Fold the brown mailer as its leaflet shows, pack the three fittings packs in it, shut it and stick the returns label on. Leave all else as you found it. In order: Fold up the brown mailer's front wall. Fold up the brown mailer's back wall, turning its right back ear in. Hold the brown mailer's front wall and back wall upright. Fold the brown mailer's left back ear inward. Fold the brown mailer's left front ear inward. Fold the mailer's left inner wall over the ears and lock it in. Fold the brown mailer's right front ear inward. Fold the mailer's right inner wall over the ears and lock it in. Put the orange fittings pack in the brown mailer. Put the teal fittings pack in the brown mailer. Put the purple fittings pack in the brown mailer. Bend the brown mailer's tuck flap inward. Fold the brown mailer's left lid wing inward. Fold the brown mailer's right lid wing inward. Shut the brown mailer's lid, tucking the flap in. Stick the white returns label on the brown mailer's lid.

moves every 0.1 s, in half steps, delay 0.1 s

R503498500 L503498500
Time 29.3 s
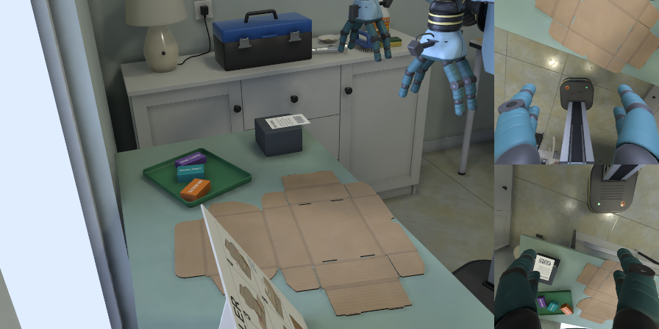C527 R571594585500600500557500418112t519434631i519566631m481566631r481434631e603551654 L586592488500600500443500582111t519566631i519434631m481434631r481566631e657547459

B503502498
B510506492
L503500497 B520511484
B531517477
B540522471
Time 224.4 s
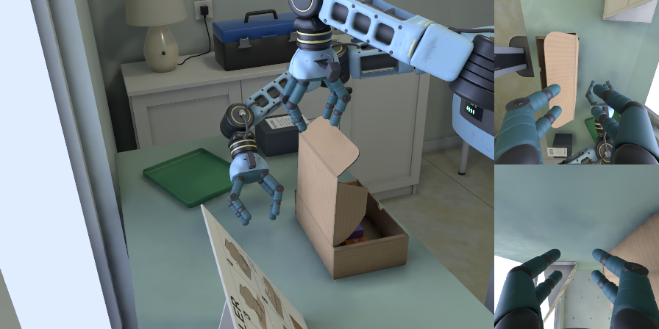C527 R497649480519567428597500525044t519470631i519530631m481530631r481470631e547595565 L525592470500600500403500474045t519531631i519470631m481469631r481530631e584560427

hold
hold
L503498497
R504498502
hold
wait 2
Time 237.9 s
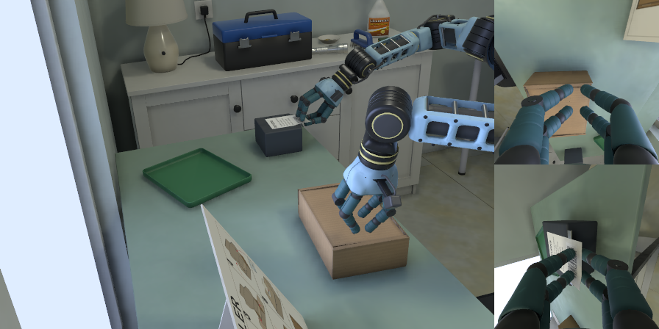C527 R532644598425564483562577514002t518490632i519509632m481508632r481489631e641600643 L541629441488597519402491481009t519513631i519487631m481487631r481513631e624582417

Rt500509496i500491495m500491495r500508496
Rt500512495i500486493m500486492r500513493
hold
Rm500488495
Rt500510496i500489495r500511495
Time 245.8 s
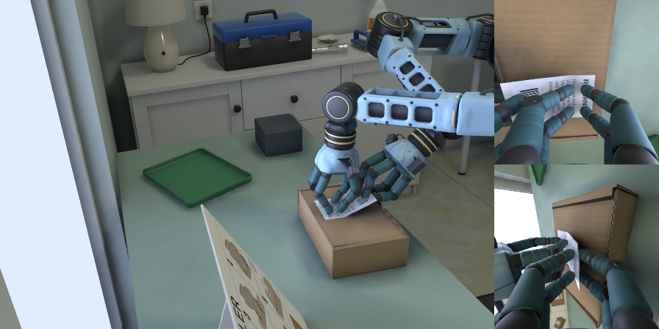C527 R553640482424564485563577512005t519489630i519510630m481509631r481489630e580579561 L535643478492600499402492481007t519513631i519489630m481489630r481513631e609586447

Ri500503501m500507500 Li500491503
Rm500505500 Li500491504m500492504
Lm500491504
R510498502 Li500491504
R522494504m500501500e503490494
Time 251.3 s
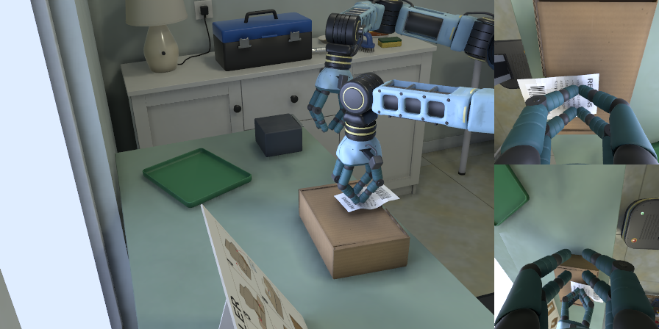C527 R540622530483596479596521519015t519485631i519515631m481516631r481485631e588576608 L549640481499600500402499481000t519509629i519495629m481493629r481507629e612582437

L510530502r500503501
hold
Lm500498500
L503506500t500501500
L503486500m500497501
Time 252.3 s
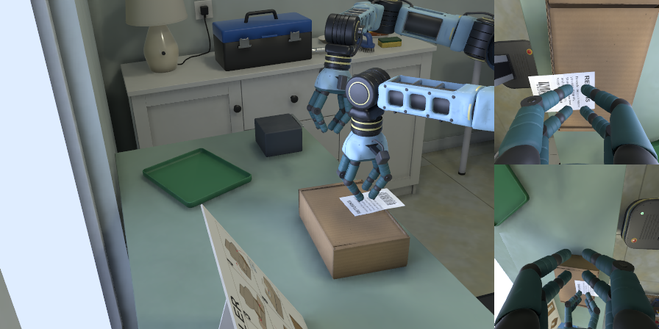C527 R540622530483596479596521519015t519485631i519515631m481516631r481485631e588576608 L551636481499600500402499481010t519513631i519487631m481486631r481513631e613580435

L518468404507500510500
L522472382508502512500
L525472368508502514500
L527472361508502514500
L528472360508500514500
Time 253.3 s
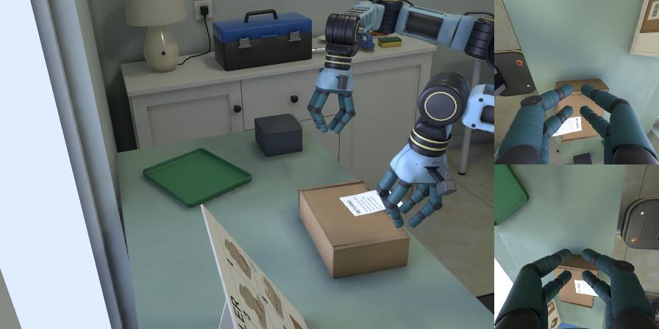C527 R540622530483596479596521519015t519485631i519515631m481516631r481485631e588576608 L560624432480597511403483482010t519513631i519487631m481487631r481513631e644580401

L514488438
hold
hold
hold
L501498501
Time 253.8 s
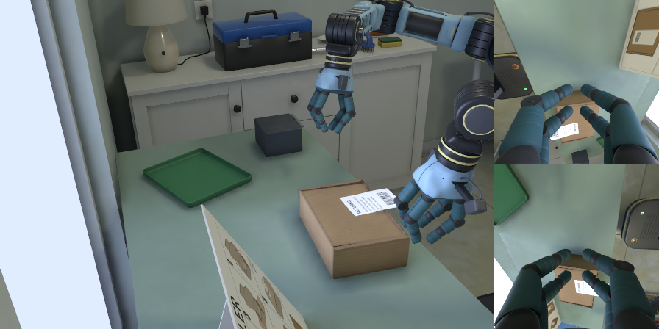C527 R540622530483596479596521519015t519485631i519515631m481516631r481485631e588576608 L562622422476596513404479481010t519513631i519487631m481487631r481513631e649580398

hold
hold
hold
L503498503
hold
hold
L501498501
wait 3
R525502485501500510500t500492500i500508500m500508500r500492500 L499504525500500497500
R551504469501500518500 L495510551499500496500
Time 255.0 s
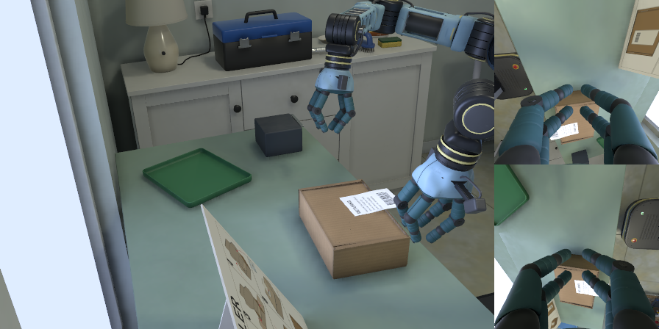C527 R540622530483596479596521519015t519485631i519515631m481516631r481485631e588576608 L562622422477596513404479481010t519513631i519487631m481487631r481513631e649580399

R583508448502500531500m500506500 L488518582499500493500
R605512433500498538500e498480486 L485522604498500491500
R618514421501498545500e487472463 L482526620498500489500
R622518411500498547500e476468430 L482528625498500489500
R613522401500500547500e465470388 L482530622498500489500
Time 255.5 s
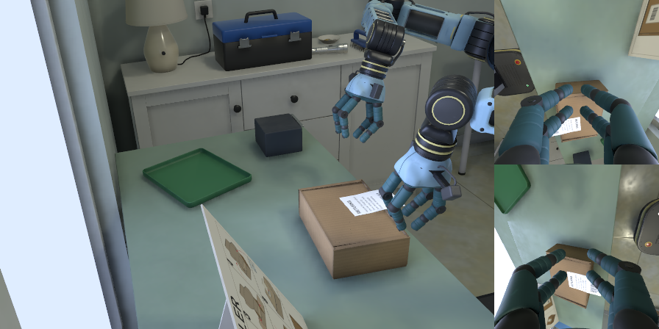C527 R557624518461590480588543519030t519477631i519523631m481523631r481477631e587571603 L559626440483598512403485481010t519513631i519487631m481487631r481513631e637579405

R598530391500500547500e461476354 L484532615499500490500
R577534383498500545500e467488326 L486538597499500493500
R560538382498500542500e480500319 L490548577500500494500
R542540398496500534500e493512345 L494558555
R527544423495500527500 L497562538
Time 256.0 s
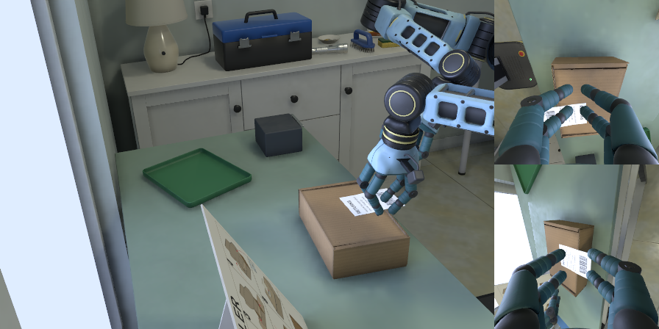C527 R573630496434573481571568519031t519477631i519523631m481523631r481477631e581569571 L555634460489599510402491481010t519513631i519487631m481487631r481513631e626581415

R510552455496500520500 L499556523
R499558479497500514500 L501546513
R496546493 L501528507
R499528499498500504500 L501514504
hold
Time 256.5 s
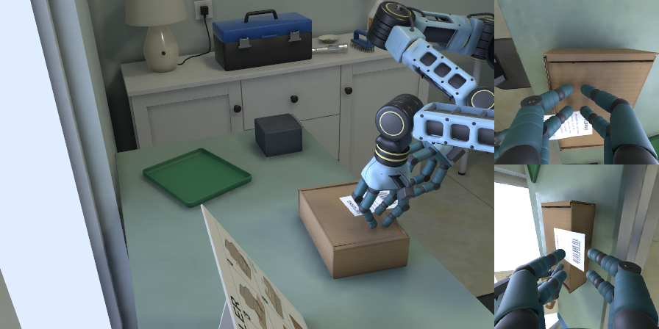C527 R575640488426564480562577517031t519477631i519523631m481523631r481477631e581574560 L555643464489599511402492481009t519513631i519488630m481487631r481513631e624584416

hold
R499500501
Li500498502
hold
Li500497502
R498498504 Li500497502
R500498506
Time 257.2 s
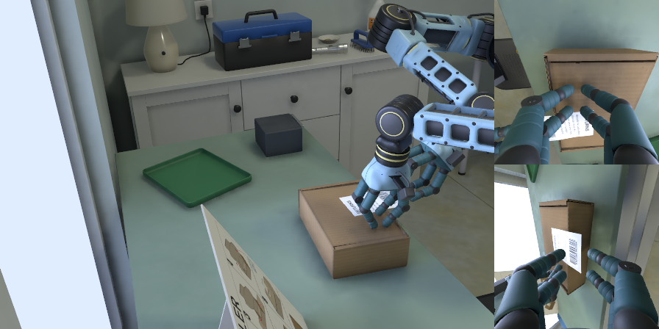C527 R575641488426564480562577517031t519477631i519523631m481523631r481477631e581574560 L555643464490599510402492481008t519513631i519489630m481487631r481513631e624584416

Li500496503
hold
Li500495503
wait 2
R486510499t500501500i500496499m500496499r500503499 Li500494502
R473522498t500510497i500483494m500484494r500516495
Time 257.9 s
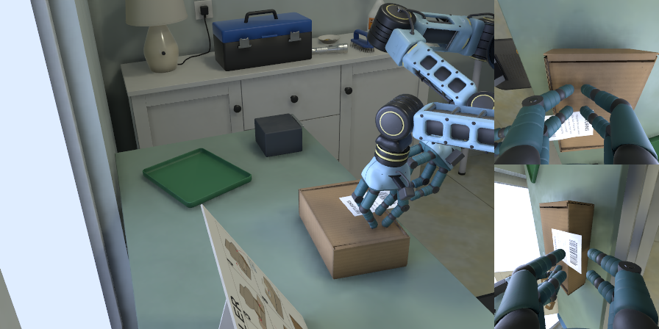C527 R575640488426564480562577517030t519477631i519523631m481523631r481477631e581574560 L555643464490599510402492481008t519513631i519488631m481487631r481513631e624584416

R462530494t500502500i500495499m500496499r500504499
R463530493t500511497i500483494m500484494r500516495
R475522496t500498502i500505503m500505503r500496503 Li500494503
R486512499t500501500i500497500m500498500r500502500 Li500493503
Rt500495502i500509503m500509503r500492503
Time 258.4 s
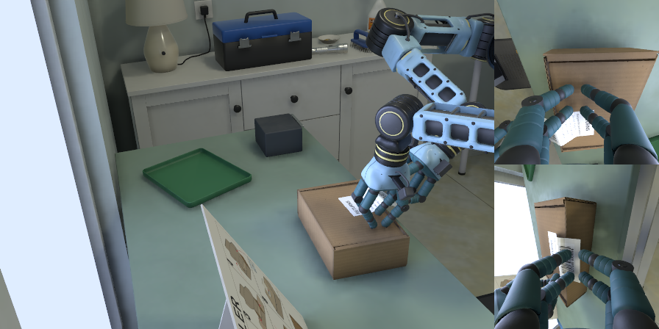C527 R568646487426564480562577517012t519484630i519512629m481512629r481487629e581577561 L555643464490599510402492482008t519513631i519488631m481487631r481513631e624584416

Rm500506502
Rt500498501 Li500492503
hold
Rt500505500i500496500m500496500r500504500
Li500491503
Rt500505500m500495500r500504500
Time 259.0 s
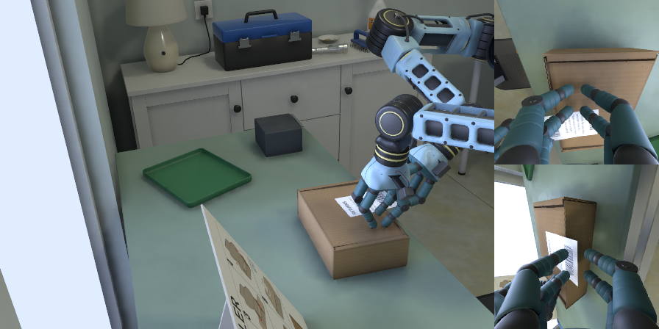C527 R568646487426564480562577517020t519482631i519518631m481518631r481482631e580577561 L555643464489599510402491482009t519513631i519488631m481487631r481513631e624584416

Rt500505500i500496500m500496500r500504500
Rt500505500i500496500m500496500r500504500 Li500490503
Rt500505500i500496500m500496500r500504500
Rt500505500i500496500m500496500r500504500
Rt500505500i500496500m500496500r500504500
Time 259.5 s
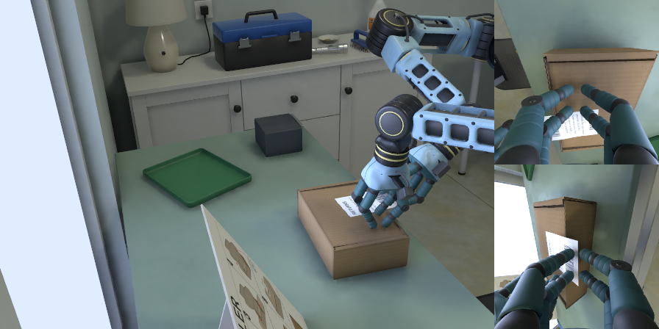C527 R568646487426564480562577517004t519491631i519511631m481511631r481489631e580577561 L555643464489599510402491482009t519513631i519488631m481487631r481513631e624584416

Rt499500500i500496500m500495500r500504500
Rt500501500i500499500m500499500r500500501 Li500489504
Rt500505498i500494497m500494497r500505498
Rt500509496i500489495m500489495r500510495
Rt500511495i500486493m500485493r500514493
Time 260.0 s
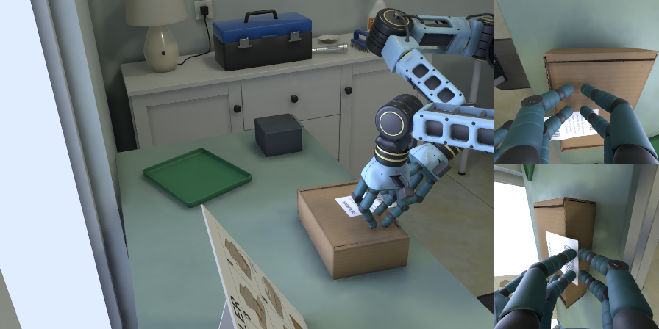C527 R568646487426564480562577517000t519493631i519509631m481509631r481492631e581577561 L555643464489599510402491482009t519513631i519488631m481487631r481513631e624584416

Rt500510495m500486493r500512494
Li500488503
Rr500510495
Rt500509496
hold
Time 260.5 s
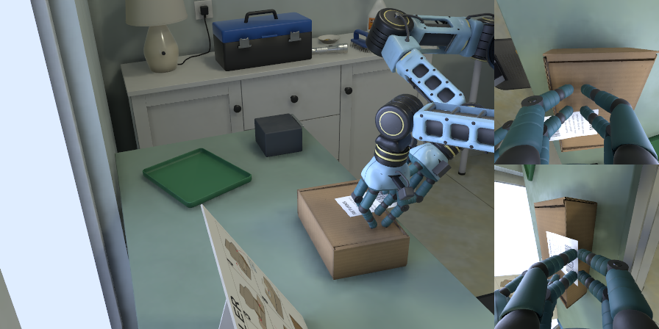C527 R568646487426564480561577517000t519494630i519508630m481508631r481494630e581577561 L555643464489599510402491482009t519513631i519488631m481487631r481513631e624584416

hold
Rt500504498i500494497m500493497r500505498 Li500488504
Rt500500499i500501500m500501500r500500501
Rt500498500i500502500m500502500r500498500
Rt500496500i500504500m500504500r500496500 Li500488504
Rt500488501i500510500m500510500r500488500
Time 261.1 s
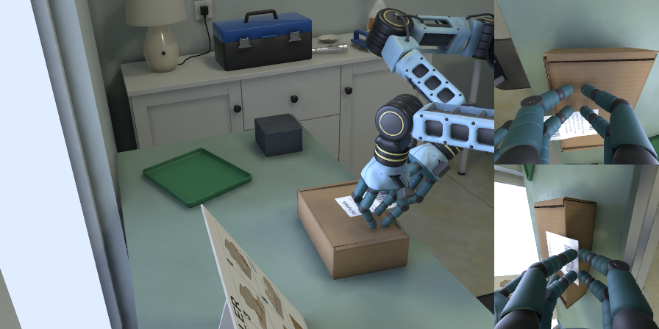C527 R568646487426564480561577517001t519493630i519510631m481509631r481493630e581577561 L555643464489599510402491482010t519513631i519487631m481487631r481513631e624584416

Rt500485501i500513500m500514500r500485501
Rt500490500i500508500m500515500r500490501
Rt500496500m500514500
Rm500504500
Rm500498500 Li500489503
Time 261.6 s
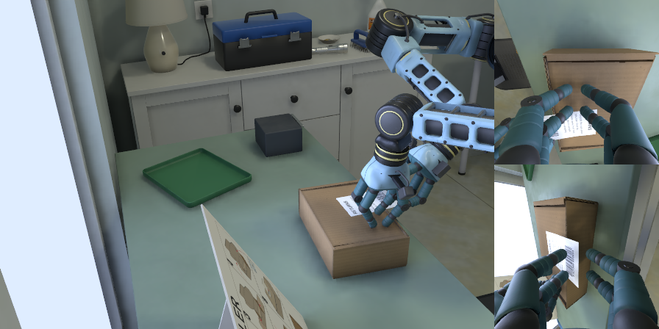C527 R568646487426564480562577517027t519479631i519521631m481525631r481480631e580577561 L555643464489599510402491482011t519513631i519486631m481487631r481513631e624584416

Rm500495500
hold
R500500500498500504500 Li500490503
R500500500497500514500
R501502501493500522500
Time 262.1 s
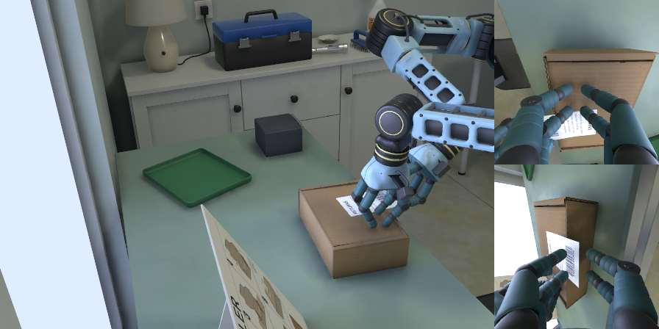C527 R568646487426564479561577517027t519479631i519521631m481521631r481480631e581577561 L555643464489599510402491482011t519513631i519486631m481487631r481513631e624584416

R501502501492500529500e507506469
R500502503492500532500
R499502501490500534500
R493504501490502534500
R487504498490502534500e513512458 Li500491503
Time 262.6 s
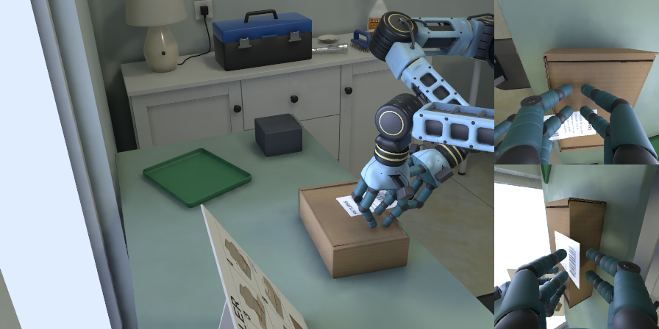C527 R567646487414545476544589512027t519479631i519521631m481521631r481479631e582579554 L555643464489599510402491482011t519513631i519486631m481487631r481513631e624584416

R487504498492500529500e514506460
hold
R497500500498500510500
hold
hold
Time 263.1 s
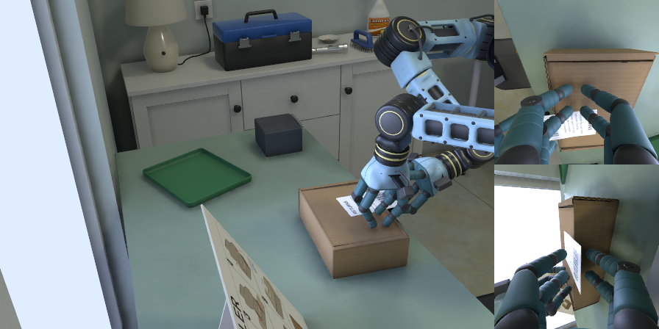C527 R565646487408531475530595508027t519479631i519521631m481521631r481479631e584580549 L555643464489599510402491482011t519513631i519486631m481487631r481513631e624584416

hold
hold
Li500492502
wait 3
Rt500505500i500496500m500496500r500505500 Li500492503
hold
Rt500505500i500496500m500496500r500505500
Rt500505500i500496500m500496500r500505500
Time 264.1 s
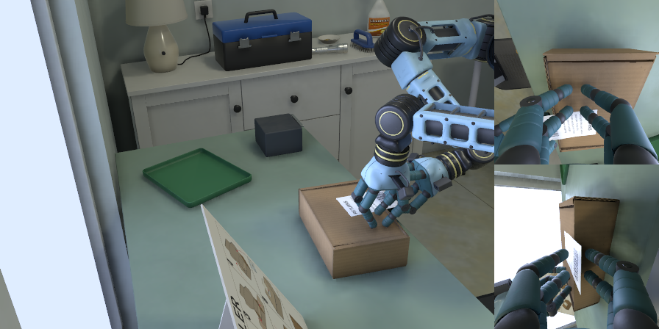C527 R565646487408531475529595508021t519482631i519519631m481518631r481482631e584580549 L555643464489599510402491482011t519513631i519486631m481487631r481513631e624584416

Rt500505500i500496500m500496500r500505500
Rt500505500i500496500m500496500r500505500 Li500493503
Rt500505500i500496500m500496500r500505500
Rt500505500i500496500m500496500r500505500
Rt500505500i500496500m500496500r500505500
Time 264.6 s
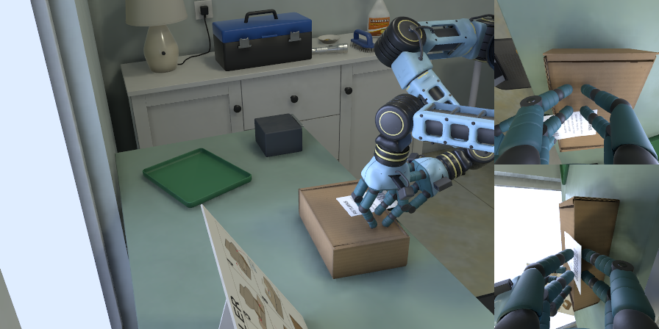C527 R565646487408531475529595508007t518490631i519513631m481512631r481490631e584580549 L555643464489599510402491482010t519513631i519487631m481487631r481513631e624584416

Rt500505500i500496500m500496500r500505500
Ri500496500m500496500
Rt500501500i500496500m500496500r500501500
Rt500504498i500496498m500496498r500505497 Li500493503
Rt500508496i500491496m500491496r500511495
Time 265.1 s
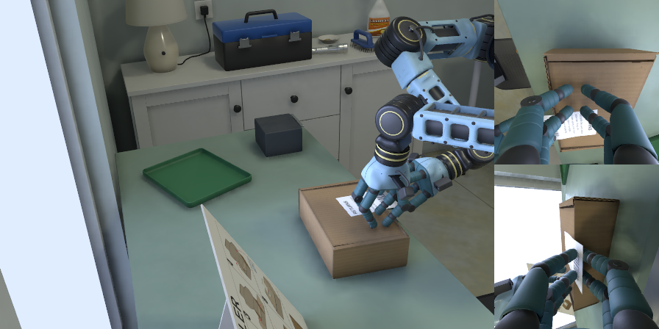C527 R566646487408530475529595508000t518494632i519509631m481509631r481493632e584580549 L555643464489599510402491482010t519513631i519487631m481487631r481513631e624584416

R500502500t500511494i500487493m500487493r500516492
Ri500488494r500515493
R500500500m500488494r500514493
R497492500502500493500t500509496
R494482500503500489500
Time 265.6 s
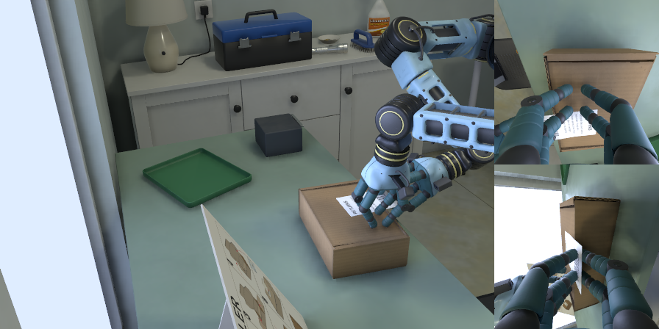C527 R565646487408530475529595508000t518495631i519508630m481507630r481495631e584580549 L555643464489599510402491482010t519513631i519487631m481487631r481513631e624584416

R490474498504500483500
R487470498505500482500
R486470497505500482500
R483470496505500482500
R483470496504500480500
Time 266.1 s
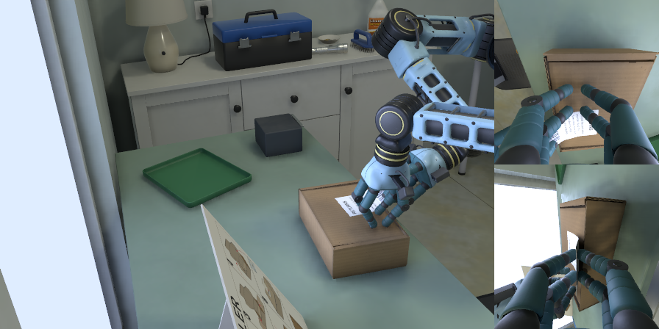C527 R564642486412540476539592511000t518496631i519507630m481507630r481495631e583576554 L555643464489599510402491482010t519513631i519487631m481487631r481513631e624584416

R485470495505500479500
R485470498505500479500
R486472497505500482500
R490478498503500486500
hold
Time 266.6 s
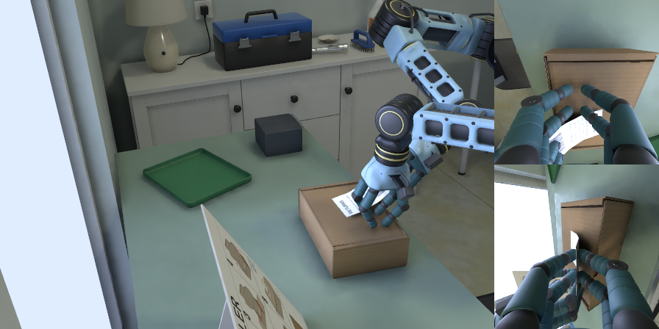C527 R561636485418553478551585514000t518496631i519507630m481507630r481495631e582571560 L555643464489599510402492482010t519513631i519487631m481487631r481513631e624584416

hold
hold
hold
L500486500
R499496501 L499468499
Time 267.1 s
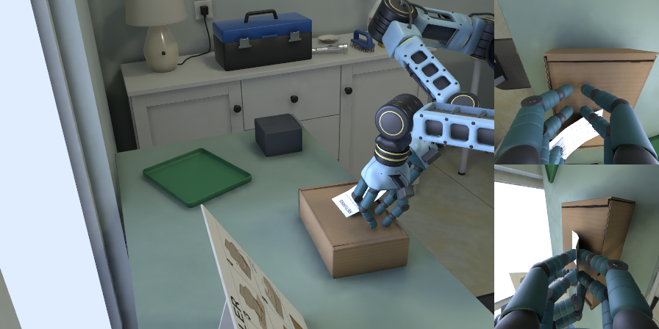C527 R560635485420556479554583515000t518496631i519507630m481507630r481495631e582570562 L555643464489599510402491482010t519513631i519487631m481487631r481513631e624584416

R497482500e503486503 L487458495
R493468498 L473456492i500502499
R483462494499502501500 L452462487i500505498
R471468492499504501500 L434466482i500506498
R457480488500508500500 L424470480
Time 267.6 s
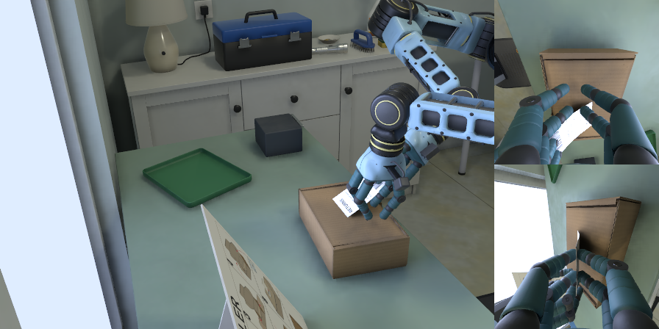C527 R559631484420556479554583515000t518496631i519507630m481507630r481495631e583568562 L551636463489599511402492481014t519513631i519483633m481487631r481513631e623582418

R451490485500510500500 L424474486499498501500i500502499
R458504487500510500500 L436480499496498501500
R472514493 L451484518493498501500
R487524498 L466490540490500501500
R499528501499502499500 L476494560489498500500
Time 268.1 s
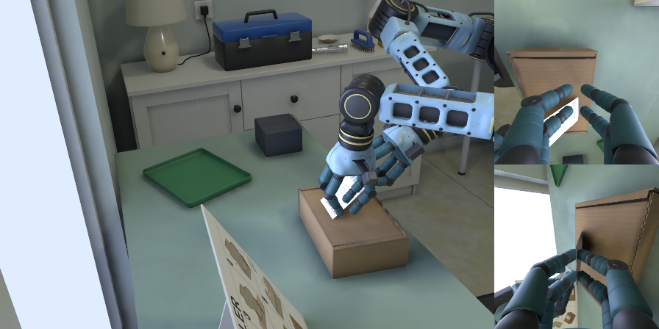C527 R550630482419556484555583511000t518496631i519507630m481507630r481495631e583570560 L536631461490599509402492481010t519513631i519487631m481487631r481513631e614581434

R507532502500500497500 L483498570489498500500
R511532503500500494500 L487500572487498498500
R514530503502500493500 L490502566489498500500
R514530503502500493500e499510496 L495506559489498500500
R513522502 L504518543
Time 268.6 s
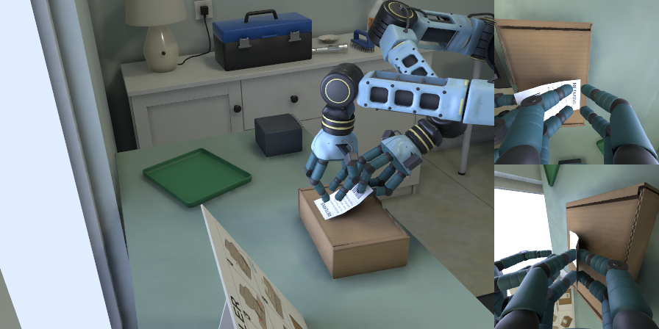C527 R550636482420558484557581511000t518496631i519507630m481507630r481495631e582572559 L532631473491600502402492481010t519513631i519487631m481487631r481513631e610580447

R508512500500500497500 L513526526
L515522513
L511512503
L507504502
R501498501m500490495r500514492
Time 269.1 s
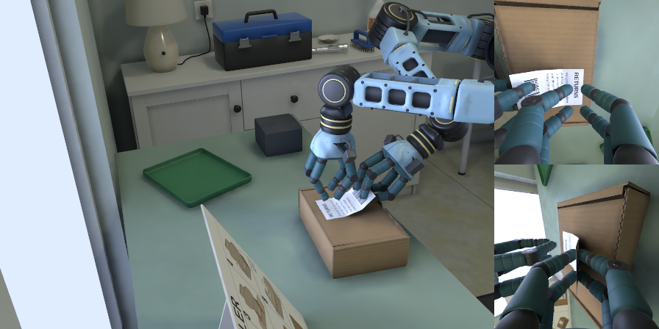C527 R552639482421560485559580512000t518496631i519507630m481507630r481495631e582573558 L533635478491600498402491480010t519513631i519487631m481487631r481513631e609582450

hold
hold
hold
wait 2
L504498499
hold
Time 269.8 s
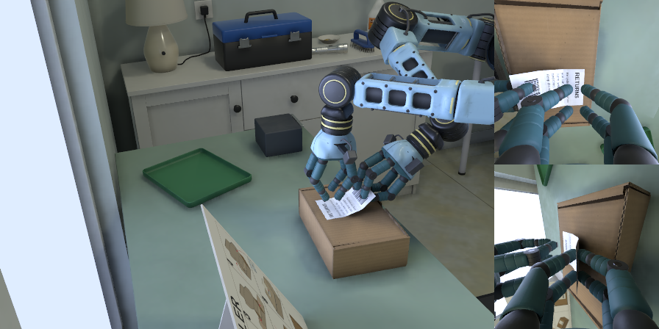C527 R552639482421560485559580511000t518496631i519507630m481507630r481496630e582573558 L533635478491600499402491480010t519513631i519487631m481487631r481513631e609582449

hold
L503500500
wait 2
L504514502
L506530503
L507538502500502500500
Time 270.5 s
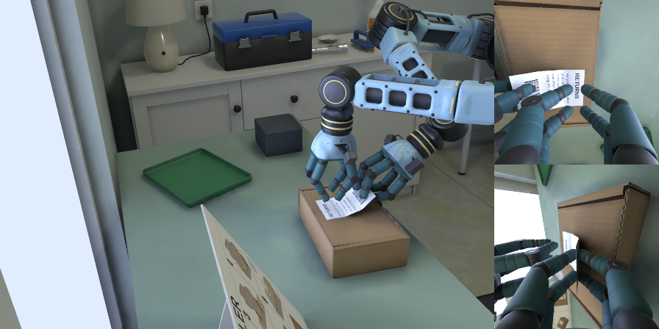C527 R552639482421560485559580511000t518496631i519507630m481507630r481496630e582573558 L533636478491600499402491480010t519513631i519487631m481487631r481513631e609582449

L506536503
L504530502
L504524502
L503520500
L503520500
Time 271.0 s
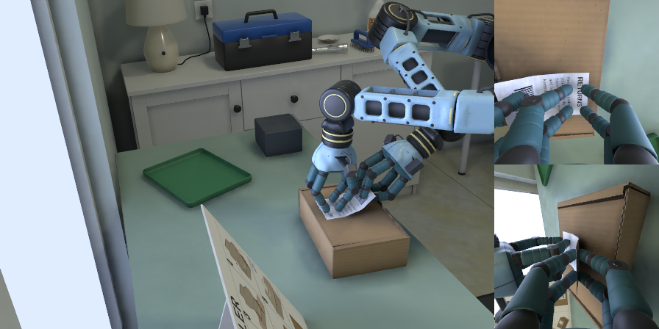C527 R552639482421560485559580511000t518496631i519507630m481507630r481496630e582573558 L534642479491600499402491481009t519513631i519488631m481488631r481513631e609585448

L501520499
L500518500m500498501
Lm500497501
Lt500499500i500497502
Lm500496502
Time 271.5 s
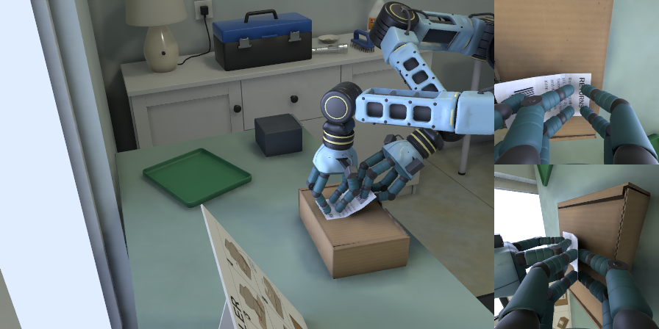C527 R552639482421560485559580511000t518496631i519507630m481507630r481496630e582573558 L534643479492600499402491481008t519514631i519489630m481489630r481513631e609585449

Li500496502
Li500496503m500495502
hold
Li500495503m500495503
Lm500494503
L500512500i500494503
L500504500
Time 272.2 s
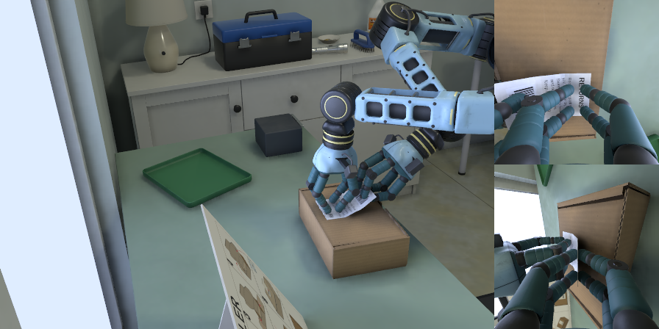C527 R552639482421560485559580512000t518496631i519507630m481507630r481496630e582573558 L534643479492600499402492481007t519513631i519489630m481489630r481513631e609585449

L500494500i500494504m500493503
L500484500i500494504m500493503
L500474500i500494503
L500462500m500499500
R500496500 L496454498i500502498m500503498
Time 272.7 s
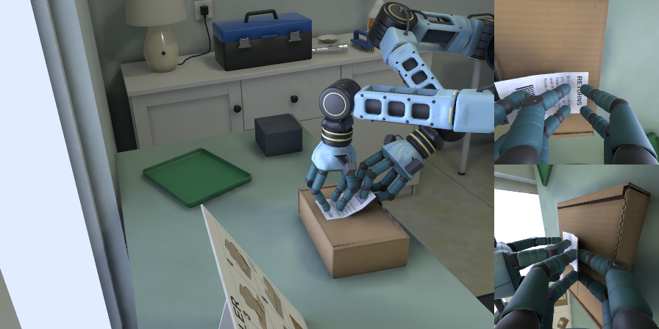C527 R552639482421560485559580512000t518496631i519507630m481508630r481496630e582573558 L534641479492600499402492481013t519513631i519483634m481483633r481513631e609585449

R497492500 L486454497i500504497m500504498
R494490500 L483462496
R492488500
R492486500
R490486498 Lm500501500
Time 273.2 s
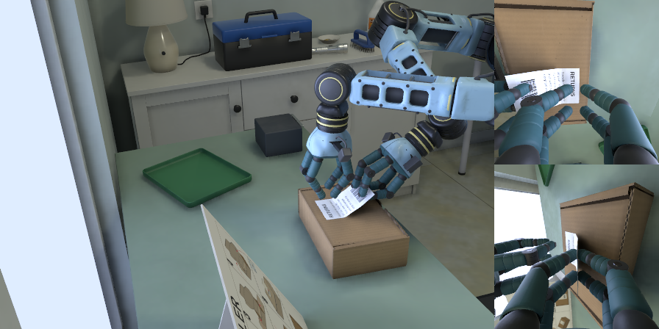C527 R551637482421560485559580512000t518496631i519507630m481508630r481496630e582572559 L531633478492600499402492481009t519513631i519487631m481486631r481513631e608582454

R493488498 L503498500
hold
hold
R500498500
hold
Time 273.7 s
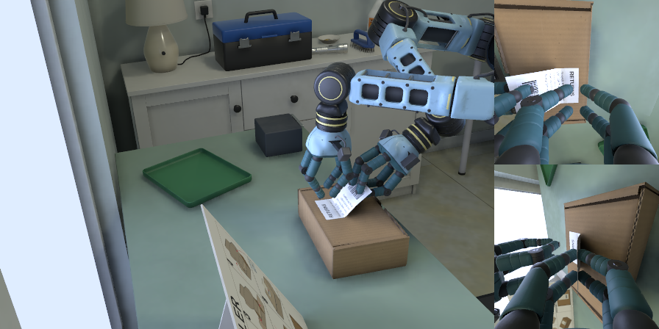C527 R549636482421560485559580512000t518496631i519507630m481508630r481496630e582572559 L531633478491600499402491481009t519513631i519487631m481487631r481513631e608582454

hold
Rt500505498i500495498m500495498r500507497
Rt500501500i500501500m500499500r500501500
Rt500498500i500502500m500502500r500498500
Rt500496500i500504500m500504500r500496500
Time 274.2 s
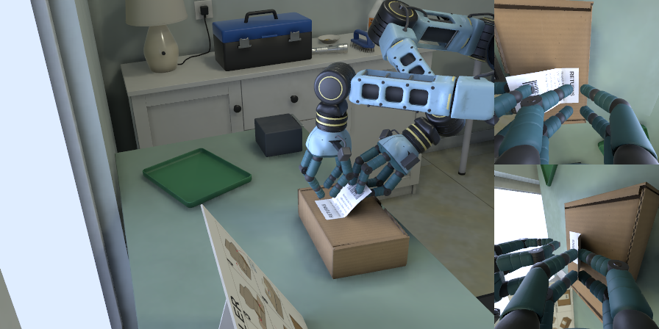C527 R549636482421560485559580512000t519495631i519508630m481509630r481495631e582572559 L531633478491600499402491481009t519513631i519487631m481487631r481513631e608582454

Rt500489500i500509500m500509500r500490500
Rt500490500i500511501m500509501r500490500
Ri500511501m500504501
Ri500508500
R504502502i500506500
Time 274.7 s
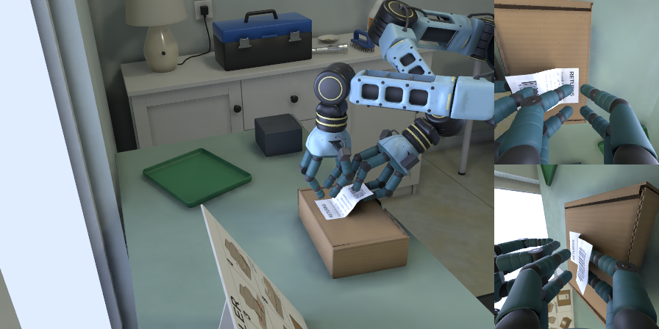C527 R549636482421560485559580512021t519484631i519521631m481517631r481484631e582572559 L531633478491600499402491481009t519513631i519487631m481487631r481513631e608582454

R507506502
R511508503500500497500i500502501
R514510503i500500501
R518510505502500496500i500498501
R524510505502500496500i500497500
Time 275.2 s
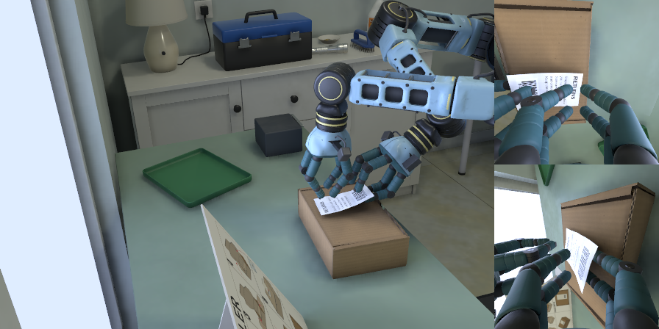C527 R551637482422561485560579512024t519484631i519523631m481516631r481484631e582572559 L531633478491600499402491481009t519513631i519487631m481487631r481513631e608582454

R531508507502500496500i500497500
R537506507502500496500i500497500
R544504509500500494500i500497500
R549500509
R552496512i500498500e503490497 L513500502
